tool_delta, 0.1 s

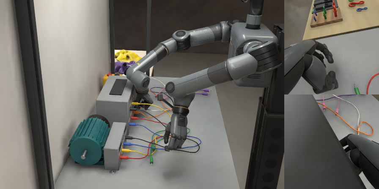R -14 812 1665, -44 89 10, 76 31 58, 0, tips 8 41 103, 25 55 108, 6 45 63, -14 43 56. L 103 732 1166, -36 93 10, -19 -17 97, 9, tips 17 -28 107, 26 -65 109, 6 -44 75, -13 -40 67. Base. Camera 847, 0 40 92, 100 -1 0

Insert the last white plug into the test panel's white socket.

R506493506500500500500t513518490i498478483m500500500r500500500 L502500503500500500501t500500500i500499500m500500500r500500499 B500500500
